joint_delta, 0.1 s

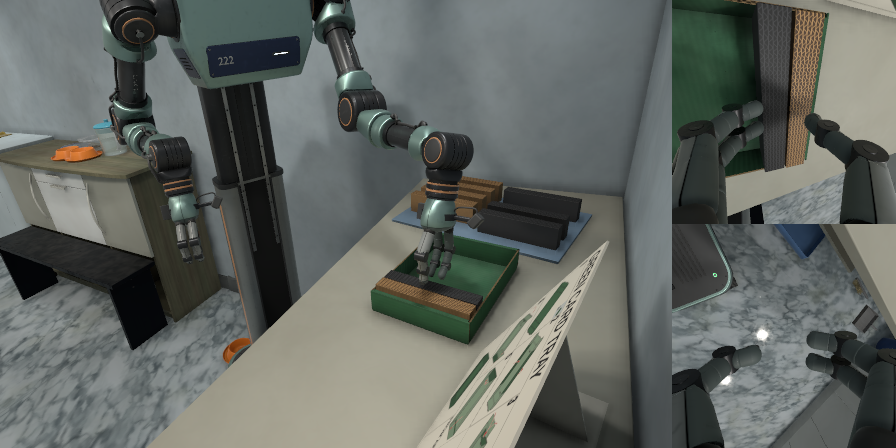R joints -43 7 135 0 -74 22, 261 -266 106, 30 -6 -95, 91 -27 30, 40, tips 0 -29 130, 12 28 131, -12 28 131. L joints 31 -8 58 9 -81 114, 604 99 91, 12 -28 -95, 34 -89 30, 41, tips 0 30 146, 12 -29 146, -12 -28 147. Torso joints 875. Base. Camera 1129 -388 547, -79 44 -43, 52 85 -9

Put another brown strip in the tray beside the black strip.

R500500500500500500499t500500500i500500500m500500500 L498500510500491501502t500501500i500500500m500500500 B500500500
